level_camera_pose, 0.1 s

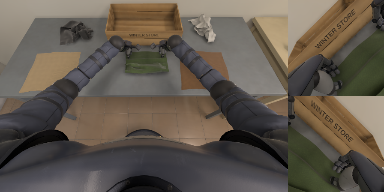R 118 581 570, -1 100 6, -13 -6 99, 16, tips 15 32 124, 21 62 126, 4 63 125, -13 63 121, -28 65 110. L -99 581 564, 1 100 6, -15 6 -99, 17, tips 15 -31 124, 21 -63 125, 4 -63 126, -13 -63 122, -28 -65 110. Base. Head 0 66. Camera 597, 0 91 41, 100 0 0
R530645392499600506487494599016t500500500i500500500m500500500r500500500l500500500 L475645391501600506485506401017t500500500i500500500m500500500r500500500l500500500 B500500500 E500500

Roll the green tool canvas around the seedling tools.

R530646392499600506487494599021t500495501i500500499 L475646391501600506485506401022t500505501
